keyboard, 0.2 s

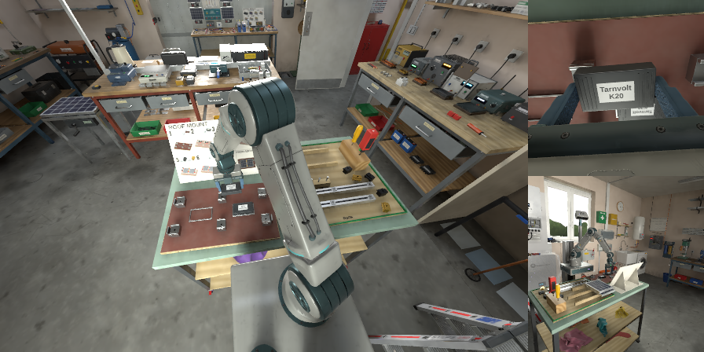R -149 637 482, 0 100 -1, 99 0 16, 89. Base. Camera 737, 0 76 65, 100 0 0

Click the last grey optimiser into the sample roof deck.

> a48 f3 s33 x10
